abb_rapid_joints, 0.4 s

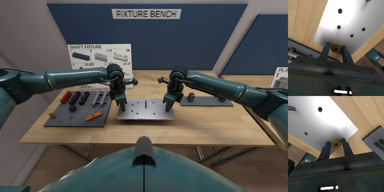R joints 70 36 -78 102 -106 93 9, 451 -139 57, 1 0 -100, 81 -59 1, 37. L joints 84 33 -95 99 -97 83 -6, 455 117 60, 1 0 -100, -95 -30 -1, 37. Torso joints 427. Base. Head 0 46. Camera 110 0 493, 70 0 -72, 0 -100 0
T_ROB_R: MoveAbsJ [70.3,36.4,-78.1,101.8,-105.9,93.2,9.4], vmax, fine, tool0;
T_ROB_R: g_MoveTo 36.7;
T_ROB_L: MoveAbsJ [83.8,33.1,-94.8,99.3,-96.9,82.9,-5.7], vmax, fine, tool0;
T_ROB_L: g_MoveTo 37.0;
Set_torso [427.3];
Set_base [0.0,0.0,0.0];
Set_head [0.0,45.7];

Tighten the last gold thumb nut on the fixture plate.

T_ROB_R: MoveAbsJ [73.4,37.0,-81.7,102.0,-103.7,90.6,-44.2], vmax, fine, tool0;
T_ROB_L: MoveAbsJ [82.8,33.5,-93.3,99.5,-97.4,83.7,48.4], vmax, fine, tool0;
Set_torso [426.0];
Set_head [0.1,45.7];
